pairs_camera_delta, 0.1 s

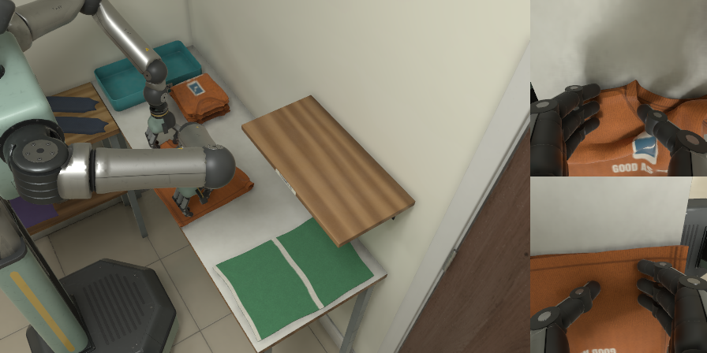R -221 87 1650, 0 62 78, -83 44 -35, 43, tips 0 -31 144, 23 30 147, 0 29 146, -23 30 146. L -344 -116 1812, 0 62 78, 92 -30 24, 44, tips 0 31 145, 23 -30 146, 0 -30 147, -23 -30 147. Base. Camera 2130, 1 -62 -78

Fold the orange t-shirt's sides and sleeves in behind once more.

R: position x=+0 y=+1 z=+2 grip=+1 thumb thumb_x=+0 thumb_y=+0 thumb_z=+0 index index_x=+0 index_y=+0 index_z=+0 middle middle_x=+0 middle_y=+0 middle_z=+0 ring ring_x=+0 ring_y=+0 ring_z=+0 | L: position x=+0 y=+1 z=+2 grip=+1 thumb thumb_x=+0 thumb_y=+0 thumb_z=+0 index index_x=+0 index_y=-1 index_z=+0 middle middle_x=+0 middle_y=+0 middle_z=+0 ring ring_x=+0 ring_y=+0 ring_z=+0 | base forward=+0 left=+0 turn_left=+0.0
